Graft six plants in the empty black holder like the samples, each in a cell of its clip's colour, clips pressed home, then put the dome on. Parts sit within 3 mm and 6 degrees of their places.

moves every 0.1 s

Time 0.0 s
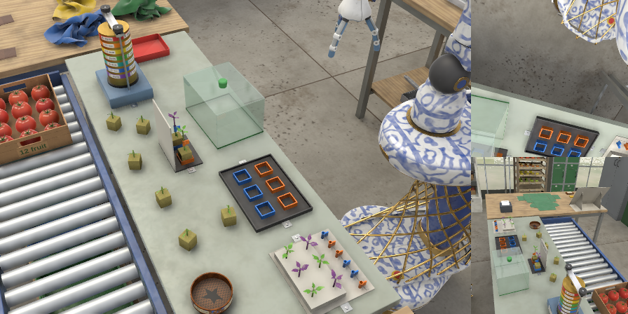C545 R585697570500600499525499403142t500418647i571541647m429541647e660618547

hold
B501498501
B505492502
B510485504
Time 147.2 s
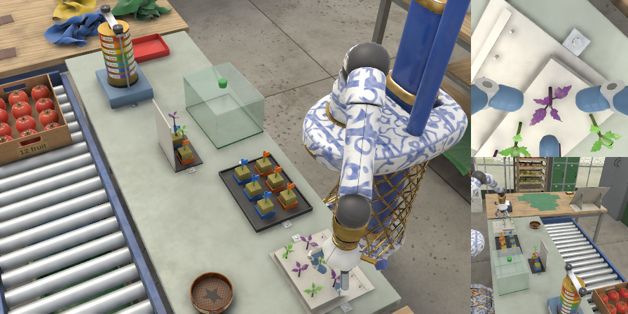C545 R559763412500600500416500445048t500468633i528516632m473516632e572655478

R499522499t500502500i498498500m502499500
R500518500t500508500i493496500m507496500
R500513500t500511500i490494500m510494500
R500507501t500507500i490494500m510495500
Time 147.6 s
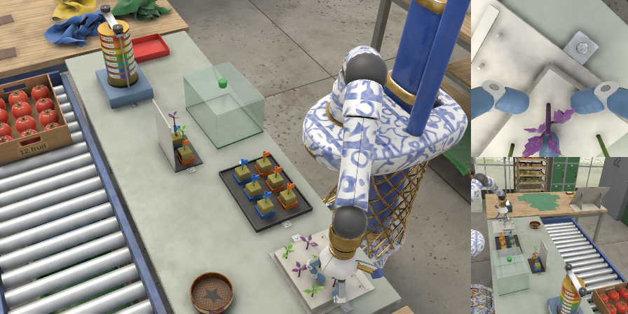C545 R559771412500600500416500445035t500475633i522513632m478513633e571660475

R500502500t500504500i496498500m504498500
R500500500t500503500i496498500m503498500
Ri496498500m504497500
Rt500503500
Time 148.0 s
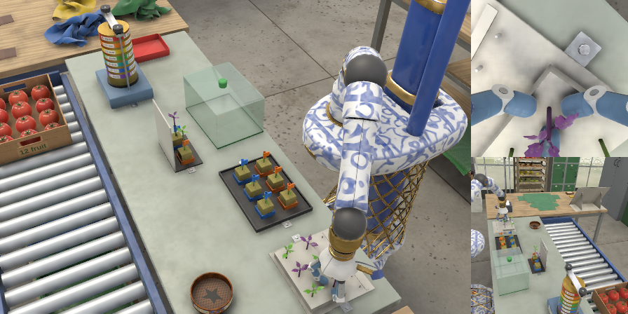C545 R559772412500600500416500445022t500480633i516509632m484509633e571660475

Rt500504500i496498500m505498500
Rt500504500i496498500m505498500
Rt500505500i496498500m505498500
Rt500505500i496497500m504497500
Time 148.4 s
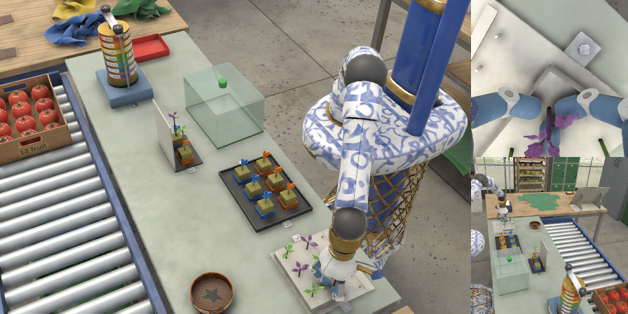C545 R559772412500600500416500445011t500484633i511507632m489506633e571660475

Rt500505500i496497500m504497500
Rt500505500i496497500m504497500
Rt500505500i496498500m505497500
Rt500501500i499500500m502499500
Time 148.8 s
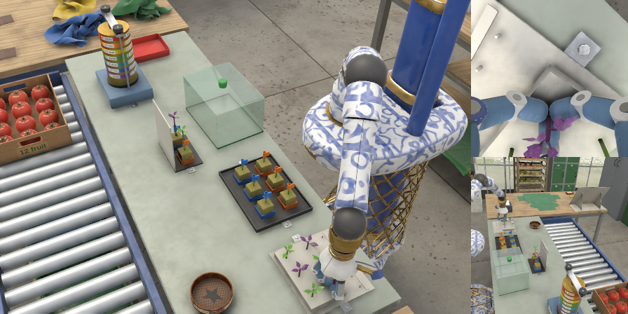C545 R559772412500600500416500445001t500490633i508504633m494503633e571660475

Rt500501498i497498497m502499497
Rm502499497
Rt500502498
hold
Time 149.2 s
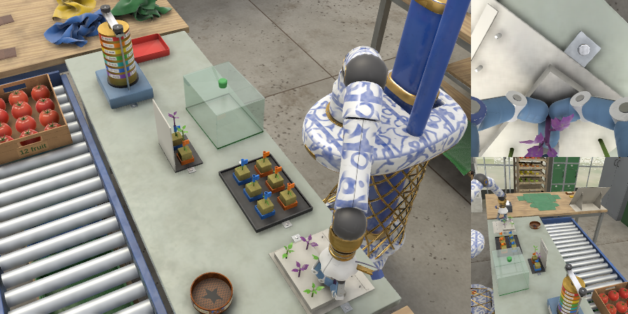C545 R559772412500600500416500445001t500490632i507504632m494503632e571660475

hold
R500492500
R500484500
R499478502500499500500
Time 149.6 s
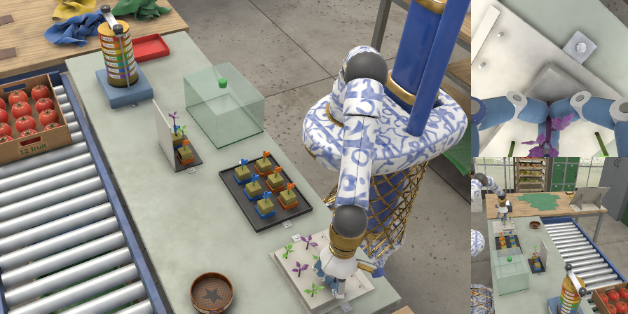C545 R559768412500600500416500445001t500490632i507504632m494503632e572658476

R497474505500497500500
R491468514500494500500
R484464525501493500500
R477467535501493500500
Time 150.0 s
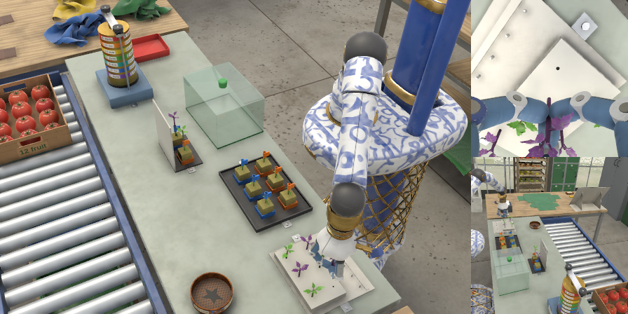C545 R555756418500600500421500439001t500490632i507504632m494503632e570648483

R474473541500493500500
R473479544500493500500
R472483545501493500500
R471487546501493500500
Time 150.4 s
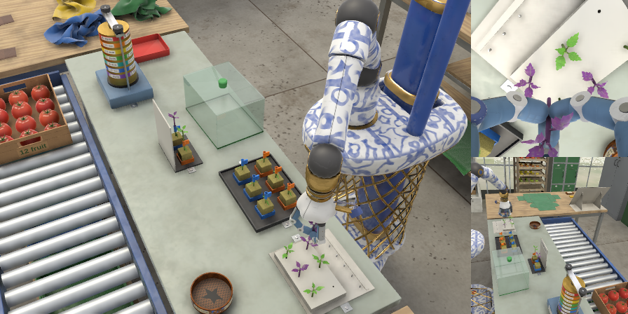C545 R544746436499600499428499431001t500490632i507504632m494503632e566636498

R470490547501493500500
R470493548501493500500
R470495547501493500500
R470498548501493500500
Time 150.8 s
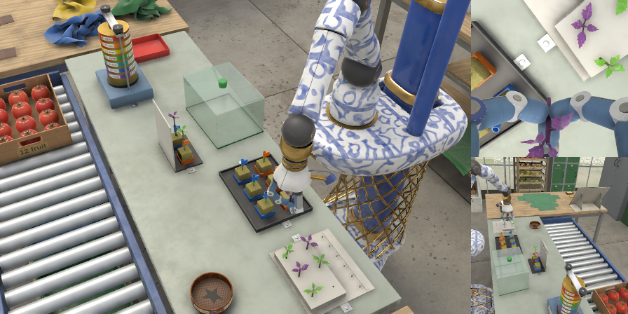C545 R532743456500600499435499424001t500490632i507504632m494503632e563629511

R470500546501493500500
R474504540501493500500
R480506532501494500500i498498498m502500499
R489504519501496500500
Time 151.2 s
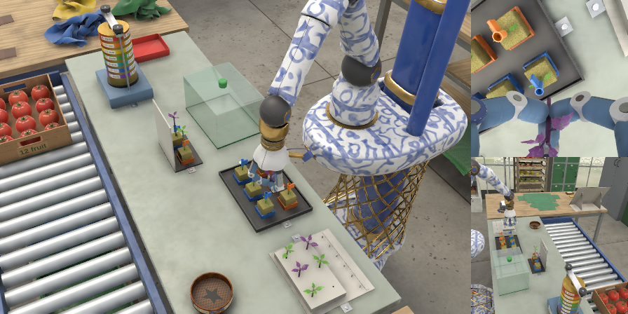C545 R521744473500600499443499418001t500490632i507504632m494503632e560627519

R496501507
hold
hold
hold
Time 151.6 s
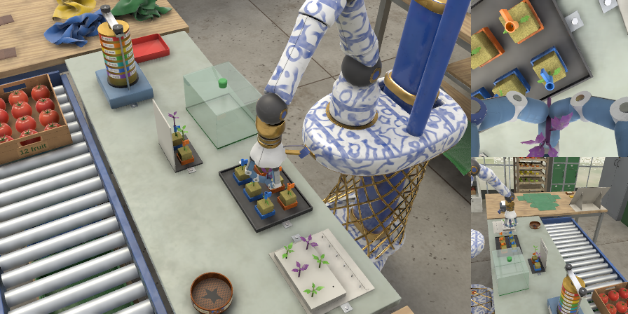C545 R520745475500600500444500417001t500490632i508504632m494503632e560627520

R501507499501499504500
R502515499502498507500
R502514499501499506500
R501510500
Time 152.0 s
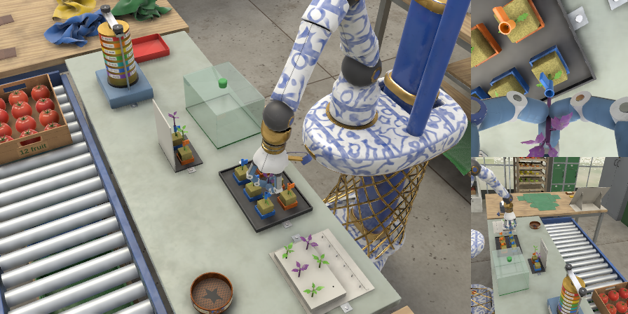C545 R521749475493600501446497416001t500490632i508504632m494503632e560628517

R500508500
R500508500
R501508500
R502507501
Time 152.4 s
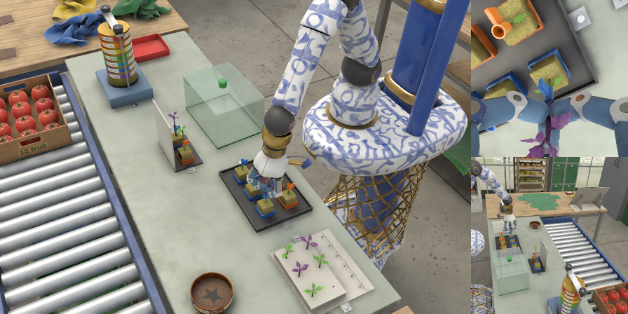C545 R521753475493600501446497416001t500490632i508504632m494503632e559629515

R501504500
hold
R500500500
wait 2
Ri497497498m502501500
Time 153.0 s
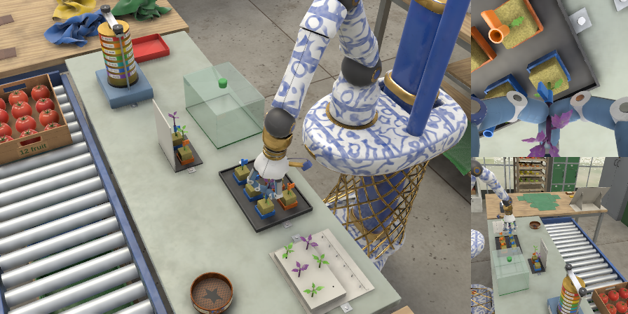C545 R521754475493600501446497416001t500490632i508504632m494503632e559630514

Rt500501500i499499499m501500500
R500499500t500500499i499500500m500499500
R500498500t500499500i501501500m499500500
Rt500498500i502501500m498501500
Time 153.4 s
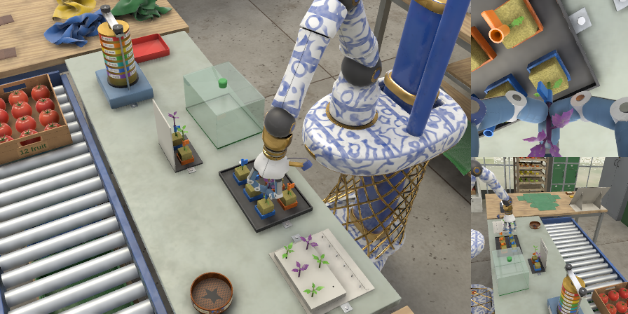C545 R521754475493600501446497416002t500489632i508505632m494503633e559630514

Rt500497500i503501500m498502500
R500499500t500497500i503501500m497502500
Rt500492500i507504500m491505500
Rt500487501i511507500m487508500
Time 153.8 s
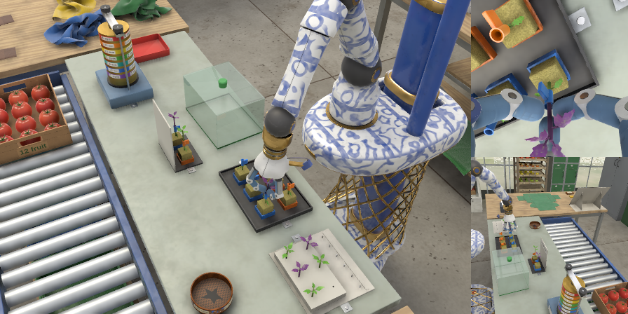C545 R521753475493600501446497416010t500485632i512506632m490506633e559630514

Rt500484500i515509500m484509500
Rt500488500i513508500m487508500
hold
hold
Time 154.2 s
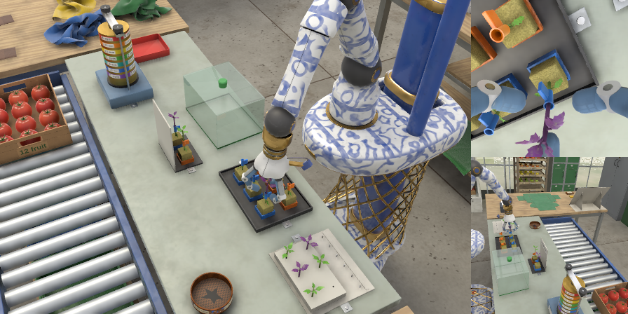C545 R521753474493600501446497416045t500469633i527515632m474515633e559630514

Rt500499500
hold
hold
R504497498
R508492495
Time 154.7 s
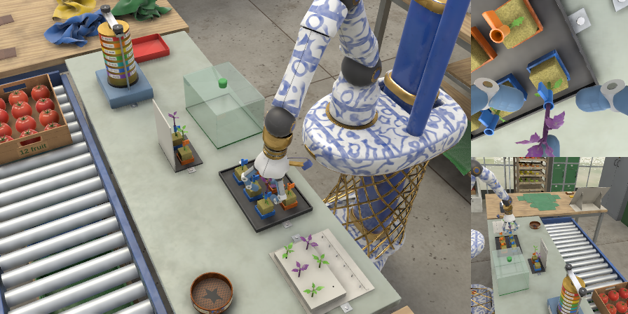C545 R522753474493600501446497416048t500468633i528516632m473516633e560629515

R507478492
R503467488
R501470472500500499500
R502483455500500498500
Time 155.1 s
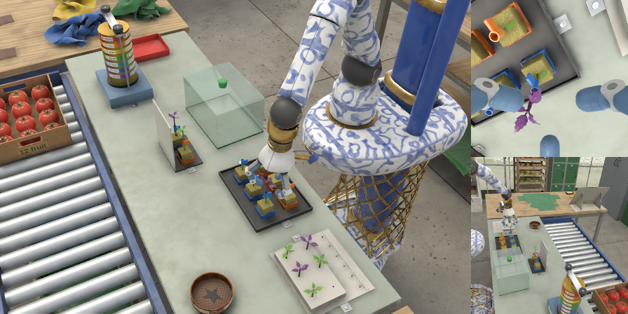C545 R524742468493600501446497416048t500468633i528516632m473516633e564627516

R505494446500500498500
R511499446500500498500
R520503450
R527507454499500499500
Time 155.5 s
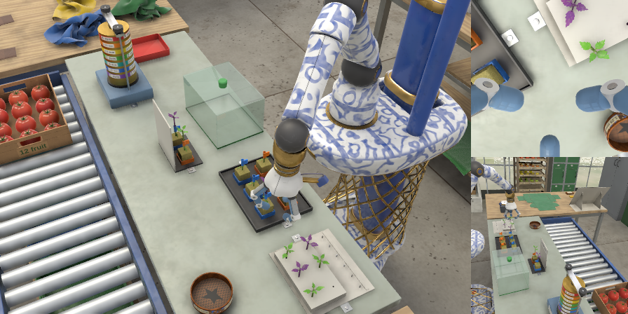C545 R528741445496600502445499416048t500468633i528516632m473516633e561634504

R534512461498500498500
R539516467
R541523473499500499500
R540528477499500499500
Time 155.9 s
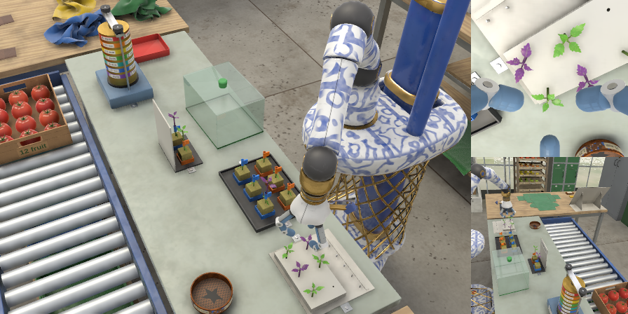C545 R544748430498600501445499416048t500468633i528516632m473516633e565640494

R529531485499500498500
R518530492499500498500
R508519497
hold
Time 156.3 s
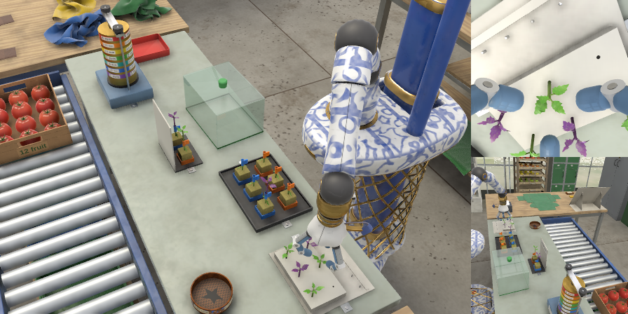C545 R553759426500600500445500416048t500468633i528516632m473516633e566646487

hold
hold
R500509500
R500517500
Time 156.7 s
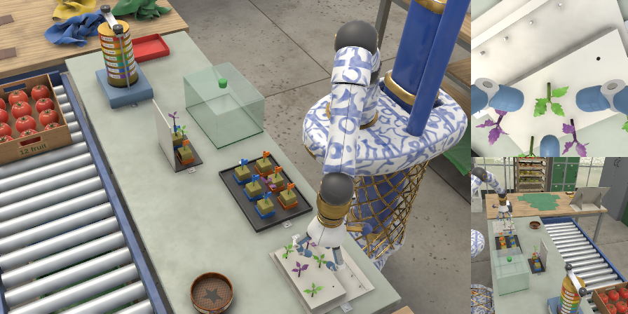C545 R553760426500600500445500416048t500468633i528516632m473516633e566647486

R500521500
R500521501t500502500i497498500m502498500
R500518501t500508500i492496500m507496500
R500514500t500511500i490494500m510494500
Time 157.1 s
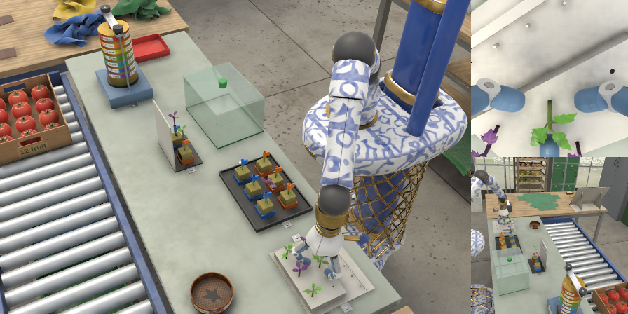C545 R553769426500600500445500416042t500471633i525515632m475515633e565651483

R500507500t500507500i490494500m510494500
Rt500504500i496497500m505497500
Rt500503500i497498500m503498500
Ri496498500m504498500
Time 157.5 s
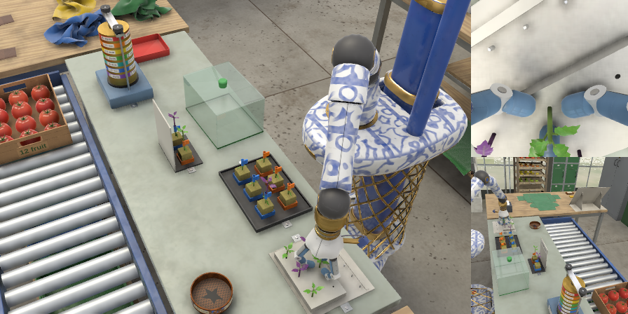C545 R553771426500600500445500416024t500479633i517510632m483510633e565652482

Rt500503500m505497500
Rt500504500i496498500m505497500
Rt500505500i496498500m505497500
Rt500505500i496498500m505497500
